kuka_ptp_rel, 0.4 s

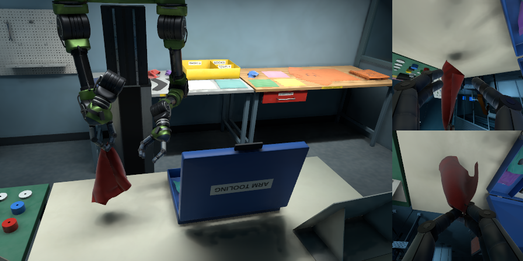R joints -23 17 115 -43 -108 -103, 573 -95 330, 32 12 -94, -35 94 0, 0, tips 0 0 144, 12 4 148, -12 1 145. L joints -24 -27 125 -31 -45 -83, 436 64 191, 51 -54 -67, 73 68 0, 53, tips 0 35 145, 12 -34 146, -12 -34 146. Torso joints 743. Base. Camera 1541 4 864, -87 21 -44, 22 98 3

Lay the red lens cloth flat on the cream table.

L: PTP_REL {A1 -11.17, A2 4.21, A3 -3.93, A4 -15.40, A5 -11.56, A6 21.07}
L: GRIP(53.2)
